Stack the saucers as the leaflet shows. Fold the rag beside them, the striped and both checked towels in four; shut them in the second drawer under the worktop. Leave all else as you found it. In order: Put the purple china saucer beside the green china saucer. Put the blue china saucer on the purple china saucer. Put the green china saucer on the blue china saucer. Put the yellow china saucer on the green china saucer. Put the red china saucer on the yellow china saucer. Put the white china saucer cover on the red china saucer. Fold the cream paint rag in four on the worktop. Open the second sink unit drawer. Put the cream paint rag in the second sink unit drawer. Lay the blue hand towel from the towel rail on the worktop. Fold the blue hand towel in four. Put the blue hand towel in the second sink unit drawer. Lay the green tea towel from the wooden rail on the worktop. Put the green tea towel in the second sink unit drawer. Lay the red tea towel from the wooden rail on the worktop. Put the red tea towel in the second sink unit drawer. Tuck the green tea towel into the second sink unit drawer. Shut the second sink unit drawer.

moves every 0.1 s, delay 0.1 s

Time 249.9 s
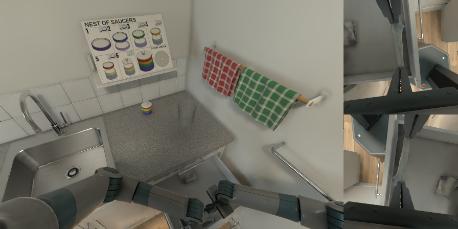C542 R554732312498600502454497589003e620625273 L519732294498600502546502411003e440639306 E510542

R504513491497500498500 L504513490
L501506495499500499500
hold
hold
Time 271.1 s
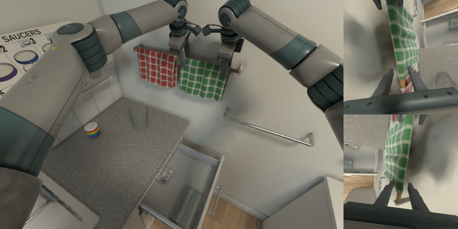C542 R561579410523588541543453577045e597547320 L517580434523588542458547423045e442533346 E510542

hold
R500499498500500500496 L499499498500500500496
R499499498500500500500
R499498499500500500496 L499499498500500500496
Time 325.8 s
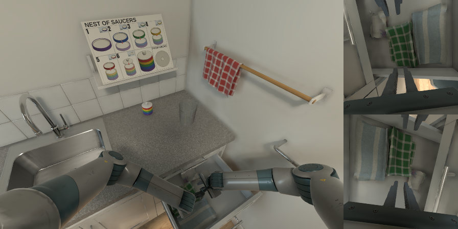C542 R542733347483593532455464582020e608612295 L502732325483593532544536418020e441627319 E510542

R500446501509506505500e534486486 L488443508510506505500e493477521
R499439502511506505500e535486484 L487436509512506506500e495473523
R499436503512506505500e533487483 L486433511512507506500
R497436504512506506500e529488484 L485434513512507506500
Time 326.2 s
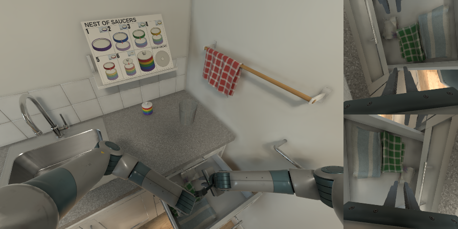C542 R542714348481588543463453580020e619607291 L498713328481588544536548420020e438619326 E510542

R496436506512507506500 L483435517512507506500
R490439511510508505500 L479440524511507505500
R485442517509509503500 L476445531509508504500
R480445523509510502500 L473450537508509503500e471456522
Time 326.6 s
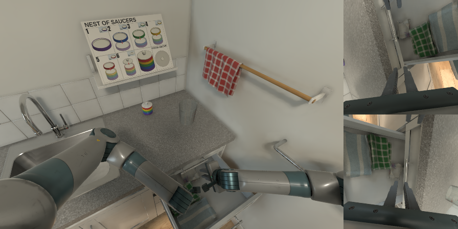C542 R539694351480581555473442577020e625604288 L492693336481581556527559424020e433608333 E510542

R476447526508511502500 L471452541507510502500
R475447528508511502500 L470453542507510502500
R475447529508511502500 L471453541507510502500
R476447528508511502500e474493525 L472452541507509502500e461451510
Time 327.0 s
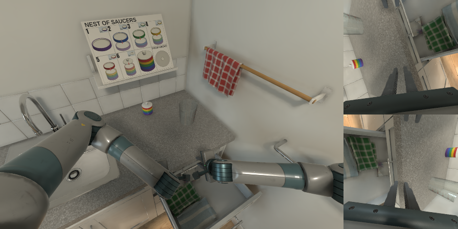C542 R532677360486576564484435574020e620603293 L483677349487576564517566426020e422593339 E510542

R478447527508511501500e473491526 L474451541507509502500e462449508
R483445526506511501500e474486527 L479450541506509502500e463448505
R486444526504511500500e476482527 L484449541505510501500e463447502
R490443525503511500500e477478526 L488447540503510500500e465447499
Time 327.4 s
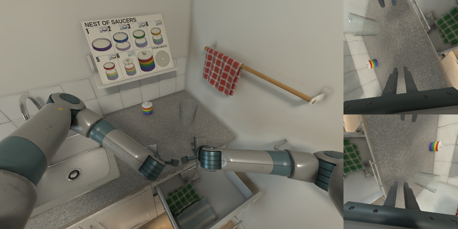C542 R526659369493571570494429571020e612599302 L476661363493571570508571430020e409576341 E510542

R492443525503510500500e477476526 L491446540502510500500e466447495
R493442524502510500500e478474525 L493445539502509500500e468449493
R493442523502510500500e477473524 L494445540502509500500e470451491
R493442523502511500500e474471524 L495445539502509500500e471453488
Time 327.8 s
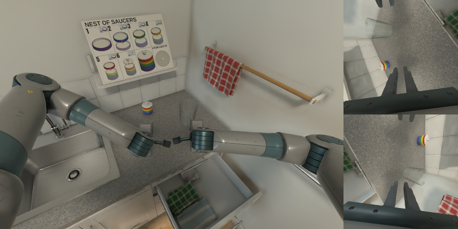C542 R524640378501569572502428569020e605591310 L473644377501569572500572431020e398559339 E510542

R494442523502511500500 L495445540502510500500e471456486
R494442521502510500500 L495444539502510500500e474458485
R493441518502509500505 L494444537502510500503e474460483
R492440511502508499500 L494442530502508499500e478462483
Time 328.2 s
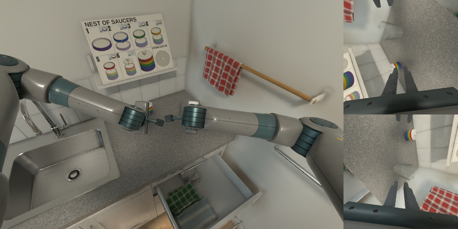C542 R521622385510568573510426567020e598581317 L471626390509568573492573433022e389544334 E510542

R491440503502506499510 L493440522502507499506e478464481
R490438497502504499500 L492436513503506499500e480464480
R490438493503503500505 L491434505503505500505
R489438491503503500500 L491433499503504500500
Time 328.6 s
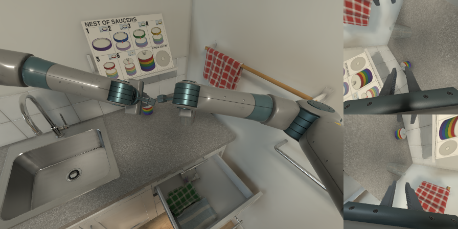C542 R518602386514566574513425565035e591569321 L468606396514566574488575435033e381532327 E510542

R490438491502503500504e485448509 L491433496502503500505
R490438491502503499500e486429507 L490432495502503499500
R490437491502503499505e486415503 L490432495502503499506
R490438490502503499500e486409496 L489433495502503499500
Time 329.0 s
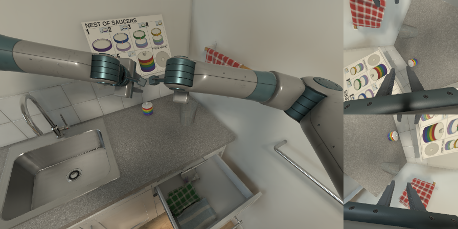C542 R514582384517564575514423562044e586549324 L465585395518564575486577438044e374522318 E510542

R489438490502503500504e485410490 L490432495502503500504
R491443490501503500500e485423487 L491437495502503500500
R493449491501503500500e486437486 L493443495502503500500
R495458493e488454488 L494454496
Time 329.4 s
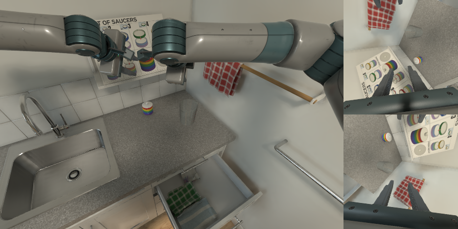C542 R511563381520562576516422560048e582522321 L461564394521562575484578440048e370514310 E510542

R495467494e491469491 L496465497501501500500
R498480496 L498478498501501500500
R500490497500501500503 L500489499501500500503
hold
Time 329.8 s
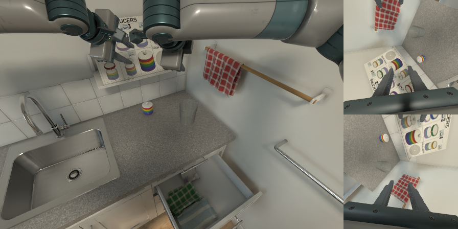C542 R509555380521562576517422560051e580514318 L460555394522562576483579441051e369511307 E510542

hold
hold
hold
hold
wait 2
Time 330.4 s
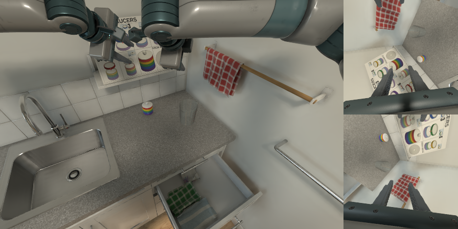C542 R509554380522562575517421560051e579513318 L460555394521561576483579441051e369511307 E510542

hold
R502499498 L502499498
hold
L502498497
R502499498
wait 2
B501501499
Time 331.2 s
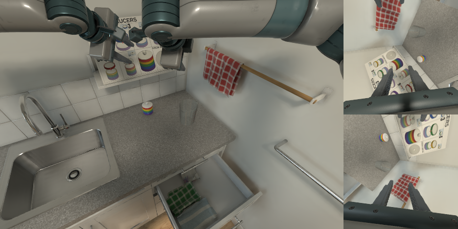C542 R510554380522562575517421560051e579513318 L460554394521561576483579441051e369511307 E510542

B506504492
B516509477
B527516461
B537521448
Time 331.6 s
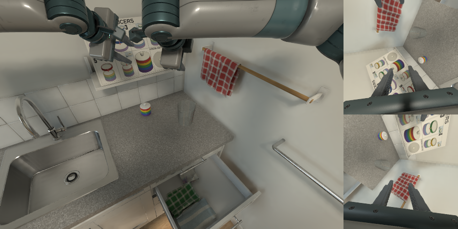C542 R510554381522561576517421559051e580514321 L460554395522561576483579441051e370511314 E510542

B544524440
B546525437
B544524438
B539521444
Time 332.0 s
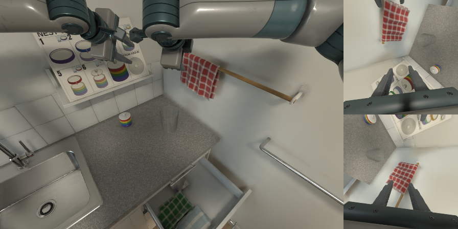C542 R510555380522562575517422560051e582514317 L460556394521562576483579440051e371511311 E510542

B531517455
B520511470
B509505486
hold
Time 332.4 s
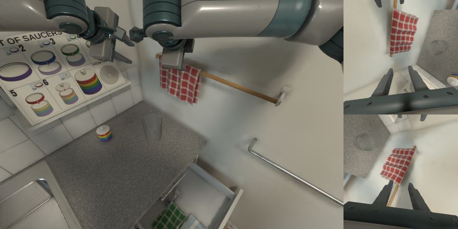C542 R510555379522562575517422560051e580513316 L461555393521562576483579441051e369510305 E510542

R499497495501500500500
L500499498
R501501502
hold
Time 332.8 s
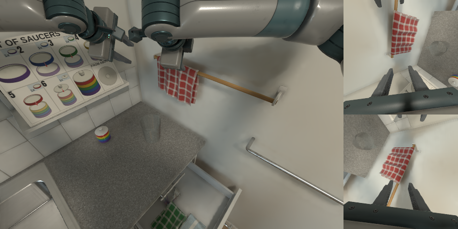C542 R510554380522561576517421559051e580514319 L460554394521561576483579441051e369511308 E510542

hold
hold
hold
hold
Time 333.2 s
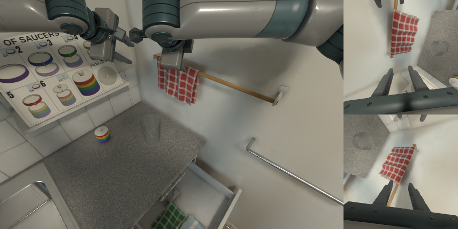C542 R510555380522562576517421559051e579513317 L460555394521562576483579441051e369511306 E510542

hold
hold
hold
R504502503498503501500 L506502507498503501500
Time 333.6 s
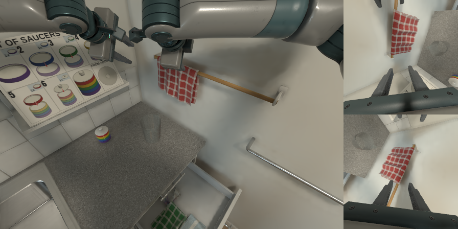C542 R510554380522561576517421559051e580514318 L460554394521561576483579441051e369511307 E510542

R507505507496505502500 L512504515496505502500
R509508512493509504500 L518508526493509504500
R512511517492511505500 L523511534492511505500
R513512520491513506500 L525513539491513505500
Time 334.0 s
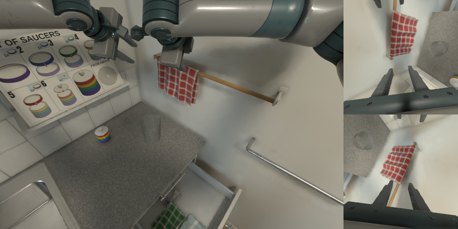C542 R511556383525566571523425562051e578516319 L464557400524566571477575438051e374510312 E510542

R514514520490513506500 L526513540490514505500e537500531
R514513519490513506500 L526513539490514505500e541501532
R513513518490513505500 L525511539491514506500
R513513518490513505500 L525512539491513506500
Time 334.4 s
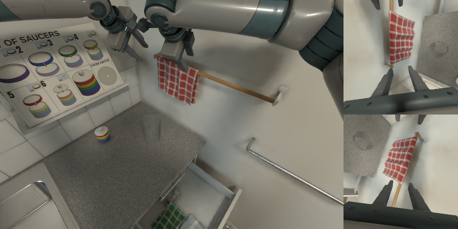C542 R515561390530575558537434566051e574519321 L472562413530576558463565434051e387510322 E510542

R513513518491513505500 L525512538491513505500
R512511517491512505500 L524512536491512505500
R510510516492511505500 L522510532492511504500
R509508512494509504500 L518508525494509503500
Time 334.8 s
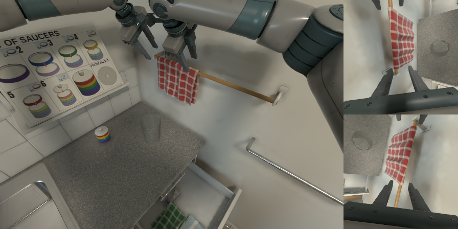C542 R519565396533583544551445566051e568523322 L479566426533584544449555434051e403515333 E510542

R507506508496507503500 L514506517496507502500
R505502503498504502500 L508503509498504502500
R502500500
hold
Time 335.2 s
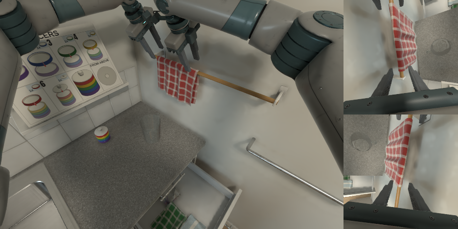C542 R521568399533587537557450565051e565524323 L483568432533587537442550435051e412518337 E510542

hold
hold
hold
R503502499 L503503500
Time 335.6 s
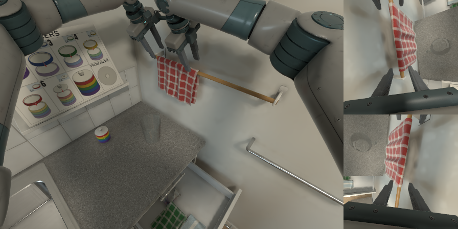C542 R521568400533587537558450565051e566524323 L483568433533587537442550435051e412518338 E510542

R504505500 L505506501
R506509500 L507511501e510507505
R507512501500501500500 L508514502e511509506
R508514502 L508517503e511511506
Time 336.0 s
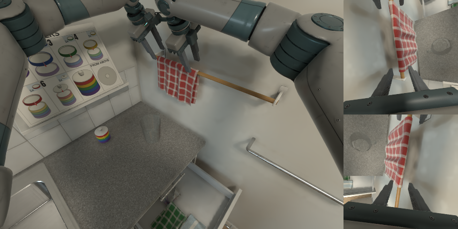C542 R522570400533587537558450565051e567526323 L485571434533587537442550435051e414519338 E510542

R508515503 L509517505e512513506
R508515504 L508517505e513513507
R507514504 L508516505e513513506
R506511503 L507513504e512512505
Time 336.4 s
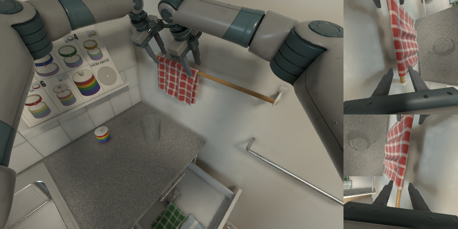C542 R524575402534587537558450564051e568529324 L487577436533587537442550435051e416523340 E510542

R505508502 L506509503e511510504
hold
L502502499
hold
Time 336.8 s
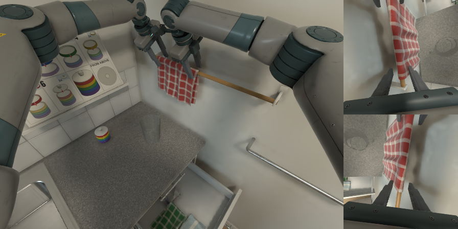C542 R525578403534587537558450564051e568530324 L488580437533587537442550435051e418524341 E510542

hold
hold
R501499498500500500496 L500499498501500500496
hold
